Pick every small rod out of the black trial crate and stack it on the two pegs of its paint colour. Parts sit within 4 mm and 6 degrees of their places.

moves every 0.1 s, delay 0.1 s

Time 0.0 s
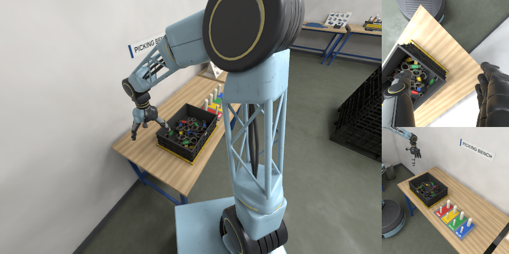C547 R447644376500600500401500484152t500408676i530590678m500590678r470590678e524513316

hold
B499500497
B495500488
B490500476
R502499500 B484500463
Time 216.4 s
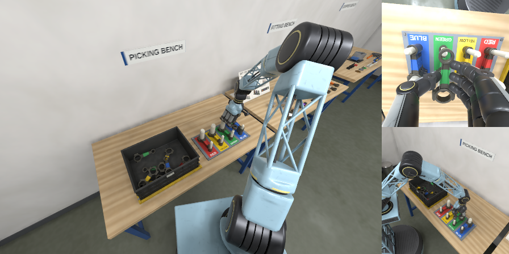C547 R571680432494600498416493447016t500479676i530517678m500518678r470520678e576533347

hold
hold
R500504501501499501500
R500509502502498502500
R500513501
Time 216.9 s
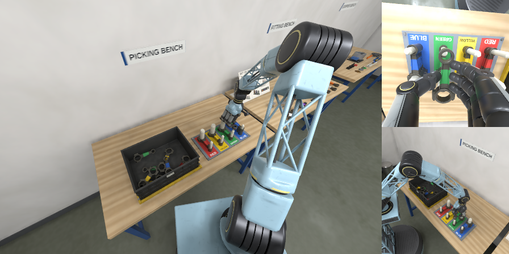C547 R571680432493600498416494446016t500479676i530517678m500518678r470520678e576533347

R500513500
R500513500
R500515500
R500520500
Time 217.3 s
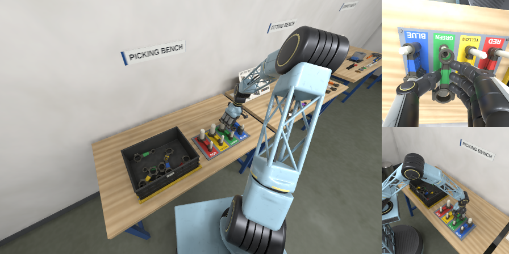C547 R572686432492600499417493445016t500479676i530517678m500518678r470520678e578536350

R499525500
R499528500
R500529500
R500524500
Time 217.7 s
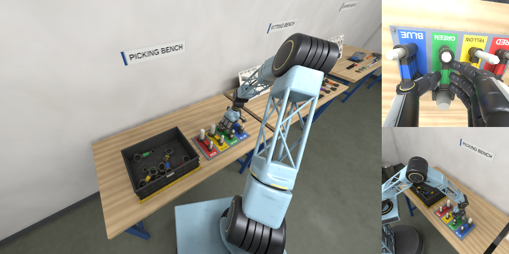C547 R571696432492600499416493445016t500479676i530517678m500518678r470520678e579542355

R500518500t500519492i500490497m500490497r500488496
R499509500t500507498i500497499m500496499r500496499
Rt500499500i500501500m500501500r500500499
Rr500501500
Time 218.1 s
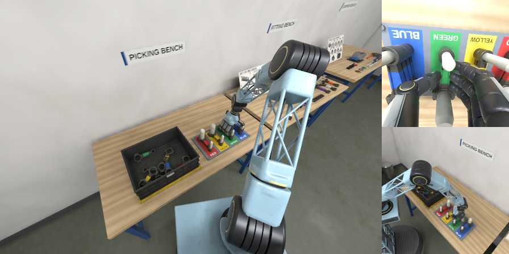C547 R571704432492600499416493446017t500479676i530517678m500519678r470520678e580546359

Rt500499500i500501500m500501500
Ri500501500r500501500
Rt500498500i500503500m500503500r500503500
Rt500497500i500504500
Rt500497500i500503500
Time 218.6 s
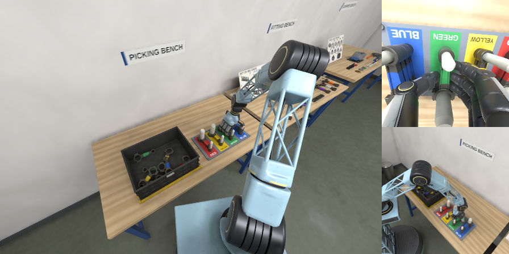C547 R571704432492600499417493445022t500476676i530520678m500521678r470522678e580546359

hold
Ri500502500m500501500
Ri500502500m500501500
Rm500501500
Rm500501500
hold
R500498500
R500488500
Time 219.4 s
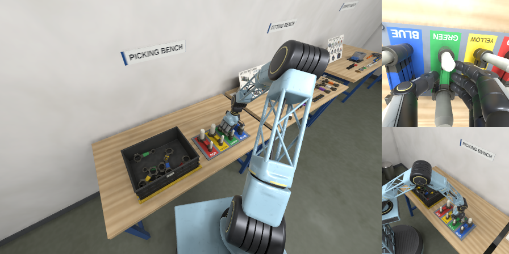C547 R571704432492600499417493445028t500473676i530524678m500524678r470524678e580546359

R500476500e495486489
R501461499e493478481
R500451499
R499444499
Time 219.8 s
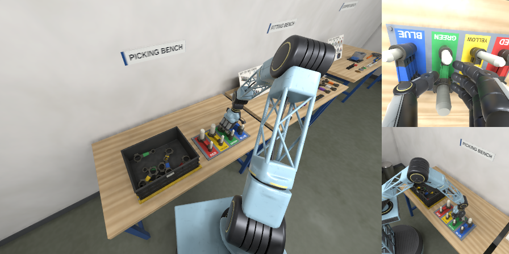C547 R571695432492600500417493445028t500473676i530524678m500524678r470524678e579541354

R495445498t500499500i500502500m500502500r500501500
R479456492t500495500i500505500m500505500r500505500
R460470485t500492500i500508500m500508500r500508500
R446486479500499499500t500490500i500510500m500510500r500511500
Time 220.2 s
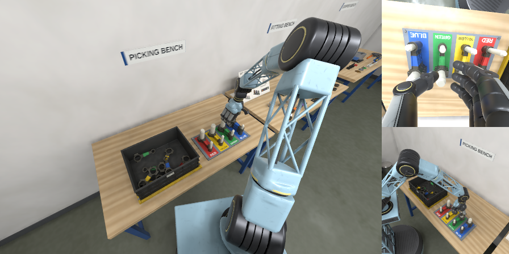C547 R568674431492600500417493445031t500472676i530526678m500526678r470526678e575530343

R441495477t500489500i500511500m500511500r500511500
R441499476501500499500t500489500i500511500m500511500r500511500
R441499476501500499500
R440500475t500495500
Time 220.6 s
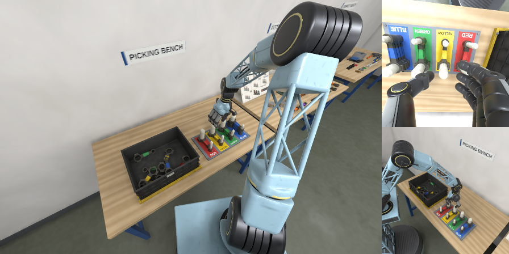C547 R545670422494600501417495445055t500460676i530538678m500538678r470539678e563523336

R439500476500499499500m500502500
R439500476
R439499477501499500500
R440500476501500500500
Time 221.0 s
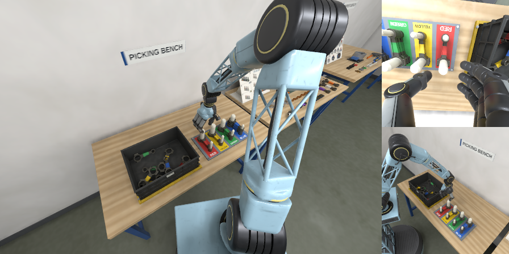C547 R521670412496600502417497444063t500456676i530542678m500542678r470542678e551519333

R441499476501500499500e468496492
R440499476e468497492
R439499476501499499500
R440500476
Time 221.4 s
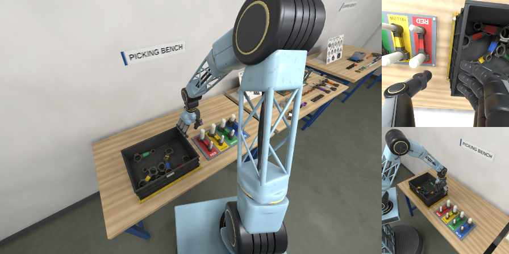C547 R496670402497600503417499444064t500456676i530542678m500542678r470542678e539517329

R440500476
R440500476501499500500
R440499477
R440499476501499499500
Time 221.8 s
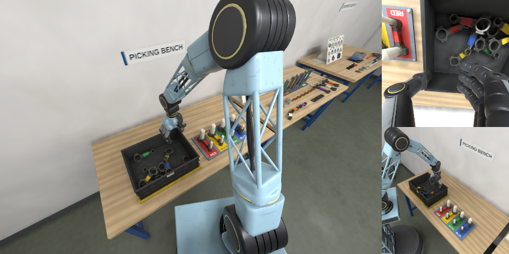C547 R471670392498600504418501443064t500456676i530542678m500542678r470542678e526518327

R440499476
R440500476
R441501477501500500500
R445506477
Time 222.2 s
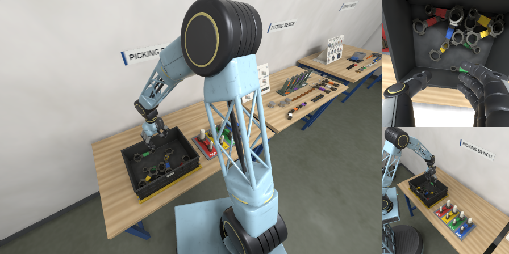C547 R447670382499600505418503443064t500456676i530542678m500542678r470542678e514521326

R449511479501499500500
R459514484
R470515488
R484510493
